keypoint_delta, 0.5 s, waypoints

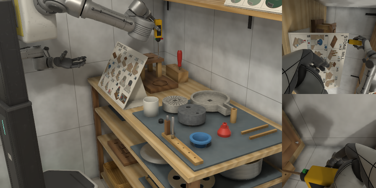R 87 387 1999, 72 68 14, -20 1 98, 36, tips 14 24 134, 26 75 135, 7 76 135, -11 76 131. L -390 485 1819, 70 -49 -52, -71 -53 -46, 104, tips 9 10 133, 25 -112 135, 6 -113 135, -11 -113 131. Base. Camera 1520, -1 37 93, 100 3 0

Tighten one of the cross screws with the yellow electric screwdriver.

R501509502496500511502501483t502545481i496473491m499486495r500493499 L500500500t500500500i500500500m500500500 B500500500
